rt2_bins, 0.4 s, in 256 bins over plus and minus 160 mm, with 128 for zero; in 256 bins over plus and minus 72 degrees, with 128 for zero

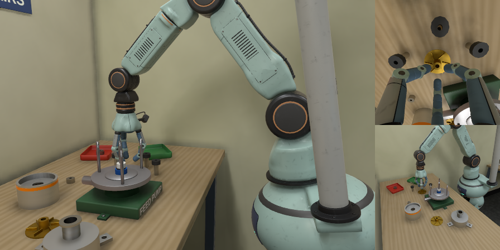R 449 -28 59, 0 0 -100, -66 75 0, 31, tips 0 -24 146, 20 11 146, -21 12 146. Base. Camera 26 799 356, 25 -95 -20, -97 -26 0

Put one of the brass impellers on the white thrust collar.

0 128 128 103 128 128 135 199 128 128 128 128 128 128 128 128 128 128 128 128
